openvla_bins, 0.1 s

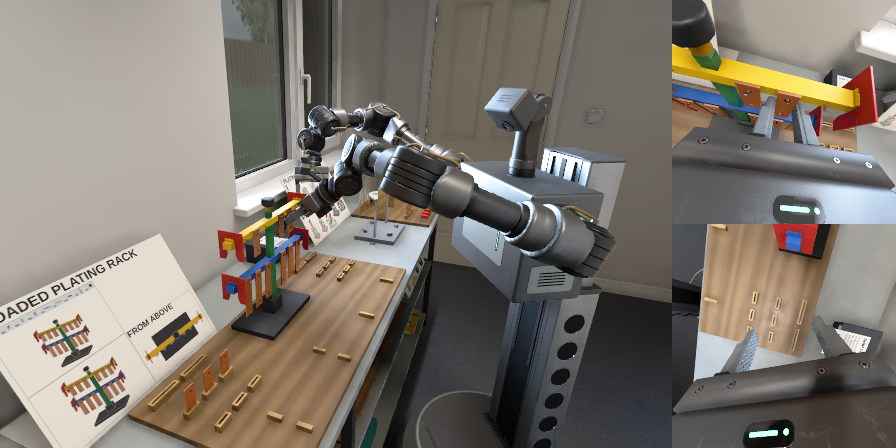R -80 -69 1317, 1 100 -3, -100 1 -7, 76. L -122 -16 1097, -73 49 47, 34 -33 88, 24. Base. Camera 654, 1 -93 -36

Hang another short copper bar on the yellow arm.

128 128 128 128 128 128 177 128 128 128 128 128 128 91 128 128 128
